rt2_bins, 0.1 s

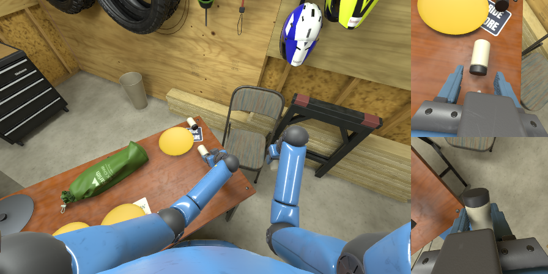R 479 -305 183, 14 -3 -99, 5 -100 4, 41. L 566 -21 77, 59 35 -73, 50 -86 -1, 58. Base. Head 0 54. Camera 104 0 875, 59 0 -81, 0 -100 0

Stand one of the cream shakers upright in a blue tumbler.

0 128 128 128 128 128 128 171 130 129 119 128 128 128 97 128 128 128 128 128
